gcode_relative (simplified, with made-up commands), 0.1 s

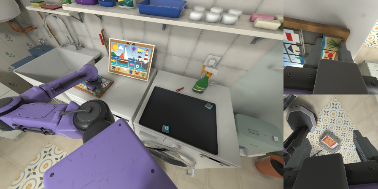R 258 -562 464, 0 0 -100, 0 -100 0, 94. L 142 631 33, -8 19 -98, -91 -42 -1, 36. Base. Head 50 52. Camera 98 57 608, 39 47 -79, 77 -64 0

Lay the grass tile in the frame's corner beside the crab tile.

T2 G91 G1 X0.0 Y0.0 Z0.0 A0.0 B0.0 C0.0 S46.5
